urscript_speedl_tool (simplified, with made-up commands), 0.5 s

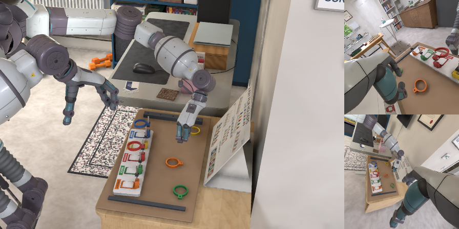R -216 707 1080, 0 100 0, 75 0 67, 119, tips 21 -14 152, 30 130 154, 6 130 155. L 86 1086 1467, -4 100 -2, 37 4 93, 9, tips 24 -37 134, 26 -79 135, 8 -54 93. Camera 1230, 2 55 84, 100 -3 0

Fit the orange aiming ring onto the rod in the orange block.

right: speedl(in_tool([0.000, 0.000, 0.000, 0.00, 0.00, 0.00]), a=5)
right: rq_move(0)
right: set_thumb([0.000, 0.000, 0.000])
right: set_index([0.000, 0.000, 0.000])
right: set_middle([0.000, 0.000, 0.000])
left: speedl(in_tool([-0.020, 0.012, 0.140, -0.03, -0.03, -0.52]), a=5)
left: rq_move(236)
left: set_thumb([0.000, 0.000, 0.000])
left: set_index([0.000, 0.000, 0.000])
left: set_middle([0.000, 0.000, 0.000])
